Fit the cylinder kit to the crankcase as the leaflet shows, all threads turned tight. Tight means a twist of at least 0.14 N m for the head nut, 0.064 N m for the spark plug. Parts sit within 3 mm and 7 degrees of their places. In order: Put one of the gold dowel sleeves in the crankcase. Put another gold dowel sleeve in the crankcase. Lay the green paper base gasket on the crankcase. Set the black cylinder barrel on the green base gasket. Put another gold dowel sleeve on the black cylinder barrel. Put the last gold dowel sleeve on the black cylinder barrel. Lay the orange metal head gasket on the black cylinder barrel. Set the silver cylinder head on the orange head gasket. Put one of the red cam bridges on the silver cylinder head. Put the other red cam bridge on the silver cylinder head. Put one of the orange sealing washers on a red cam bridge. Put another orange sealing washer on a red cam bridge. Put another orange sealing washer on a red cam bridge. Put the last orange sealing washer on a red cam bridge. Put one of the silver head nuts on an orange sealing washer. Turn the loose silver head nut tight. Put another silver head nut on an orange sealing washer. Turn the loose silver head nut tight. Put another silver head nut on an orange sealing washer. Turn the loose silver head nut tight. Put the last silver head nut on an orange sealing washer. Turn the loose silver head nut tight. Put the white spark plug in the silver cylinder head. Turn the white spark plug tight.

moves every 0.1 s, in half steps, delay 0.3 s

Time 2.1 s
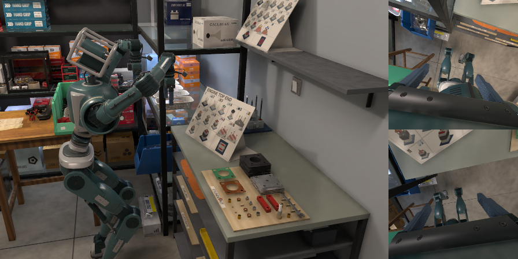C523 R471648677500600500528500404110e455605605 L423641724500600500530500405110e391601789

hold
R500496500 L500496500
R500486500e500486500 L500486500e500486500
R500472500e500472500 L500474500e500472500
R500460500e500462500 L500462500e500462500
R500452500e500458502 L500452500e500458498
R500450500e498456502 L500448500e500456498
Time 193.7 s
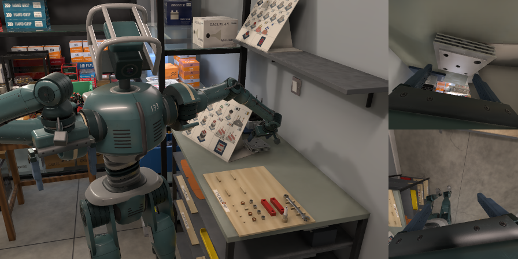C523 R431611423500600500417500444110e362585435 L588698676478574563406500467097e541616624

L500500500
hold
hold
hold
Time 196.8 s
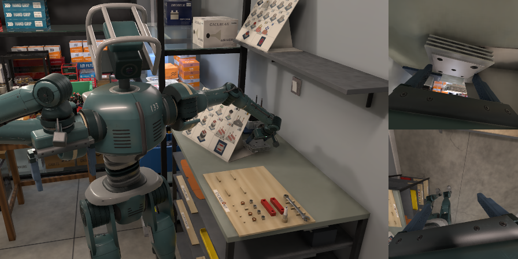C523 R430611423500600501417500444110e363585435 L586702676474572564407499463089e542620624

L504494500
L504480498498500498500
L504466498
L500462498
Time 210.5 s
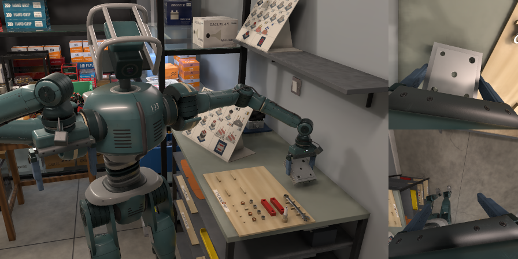C523 R431611423500600500417500444110e363585435 L621700591499600506405501468108e556617610

L492486505533504510500
L490488505535504511500
L490490503535506511500
L492490503535506509500
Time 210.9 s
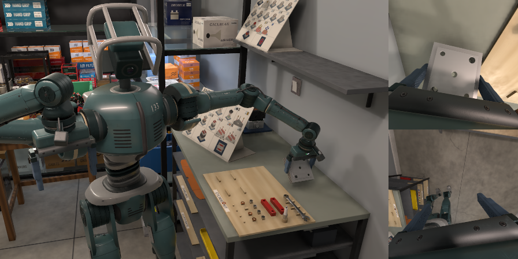C523 R431611423500600500417500444110e363585435 L619697592491595531404500472108e561615602

Re500500500 L492492503535506509500e519510457
L490494503535506509500
L490498503535504509500
L492496503536504507500
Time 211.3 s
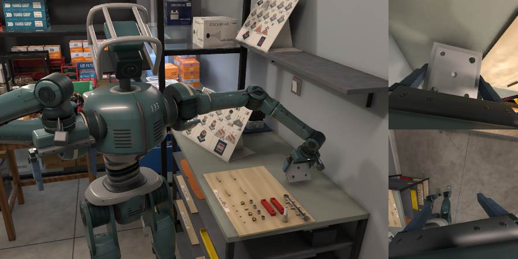C523 R431611423500600500417500444110e363585435 L617696593487582555403500476108e566615593

L492496503536506507500
L492496503534506506500
L494496502530504506500
L494498500522504504500
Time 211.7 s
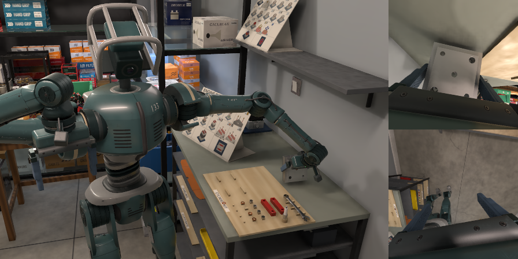C523 R431611423500600500417500444110e363585435 L616697594485567573402500479108e569618585

L496498500514502503500
hold
L498494500502500500500
hold
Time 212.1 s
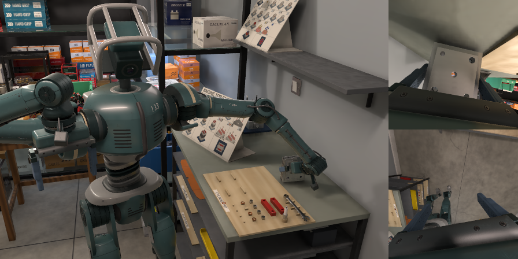C523 R431611423500600500417500444110e363585435 L615697594485550585401500483108e571622575

hold
L500496500
L500500500
L500504498
L500506498
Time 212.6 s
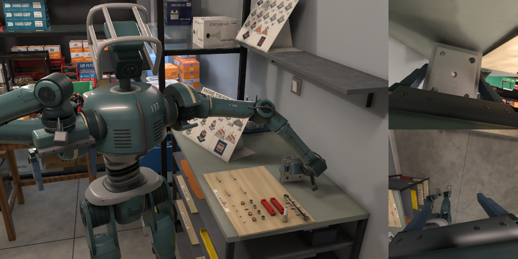C523 R431611423500600500417500444110e363585435 L614697595485550585401500483108e571622575

L498504498
L498502498
L498502500
L500502500
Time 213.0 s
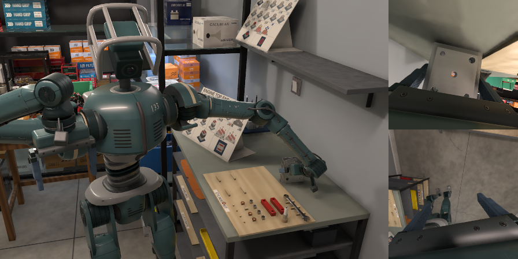C523 R431611423500600500417500444110e363585435 L615699595485550585401500483108e571624574

L500496498
L500496500
hold
hold
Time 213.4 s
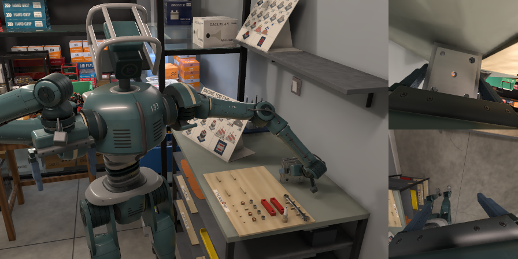C523 R431611423500600500417500444110e363585435 L614699594485550585401500483108e571624573

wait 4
L498498500
hold
hold
hold
L500500500500500500510
